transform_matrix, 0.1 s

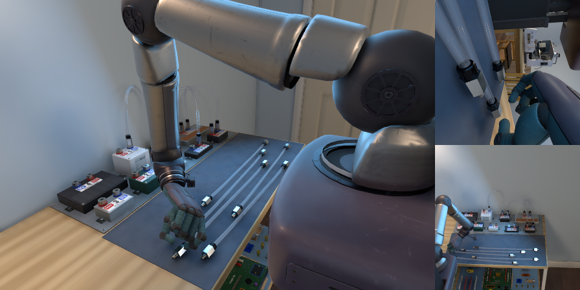R 375 42 26, -7 73 -68, -99 3 14, 16, tips 17 25 107, 17 69 107, 7 44 74, -10 40 66, -21 39 60. Base. Camera 81 360 451, 46 -79 -40, -87 -49 -3
matrix: -0.118 -0.990 -0.073 0.375 -0.681 0.027 0.732 0.042 -0.723 0.136 -0.677 0.026; gripper: 0.016; thumb: 0.017 0.025 0.107; index: 0.017 0.069 0.107; middle: 0.007 0.044 0.074; ring: -0.010 0.040 0.066; little: -0.021 0.039 0.060
base: 0.000 0.000 0.000

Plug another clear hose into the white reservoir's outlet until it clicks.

matrix: -0.120 -0.990 -0.074 0.375 -0.682 0.029 0.731 0.043 -0.722 0.138 -0.678 0.008; thumb: 0.017 0.024 0.106; index: 0.018 0.069 0.107; ring: -0.010 0.040 0.065; little: -0.021 0.039 0.059
